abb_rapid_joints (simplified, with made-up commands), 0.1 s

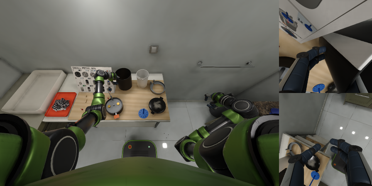R joints 56 3 130 50 -100 118, 404 -498 1156, 31 -15 -94, -87 -45 -22, 24, tips 0 -21 145, 12 20 146, -12 20 146. L joints 11 31 61 52 -67 108, 722 234 983, 18 -21 -96, 62 -74 28, 0, tips 0 7 144, 12 -6 146, -12 -6 146. Torso joints 771. Base. Head 0 58. Camera 104 0 1762, 53 0 -85, 0 -100 0
T_ROB_R: MoveAbsJ [55.6,3.4,130.4,50.4,-100.1,117.9], v10, fine, tool0;
T_ROB_R: g_MoveTo 24.0;
T_ROB_R: Set_thumb [0.0,-21.0,145.2];
T_ROB_R: Set_index [11.5,20.0,146.3];
T_ROB_R: Set_middle [-11.5,20.1,146.2];
T_ROB_L: MoveAbsJ [11.5,30.6,60.7,52.1,-67.4,107.9], v10, fine, tool0;
T_ROB_L: g_MoveTo 0.0;
T_ROB_L: Set_thumb [0.0,7.0,143.5];
T_ROB_L: Set_index [11.5,-5.7,145.7];
T_ROB_L: Set_middle [-11.5,-5.9,145.8];
Set_torso [771.1];
Set_base [0.0,0.0,0.0];
Set_head [0.0,58.0];

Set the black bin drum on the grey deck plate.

T_ROB_R: g_MoveTo 24.6;
T_ROB_R: Set_thumb [0.0,-21.2,145.0];
T_ROB_R: Set_index [11.5,20.4,146.2];
T_ROB_R: Set_middle [-11.5,19.9,146.2];
T_ROB_L: MoveAbsJ [11.8,30.2,64.3,51.9,-69.3,110.2], v150, fine, tool0;
T_ROB_L: g_MoveTo 0.3;
T_ROB_L: Set_thumb [0.0,-17.5,127.5];
T_ROB_L: Set_index [11.5,16.9,132.8];
T_ROB_L: Set_middle [-11.5,16.7,132.7];
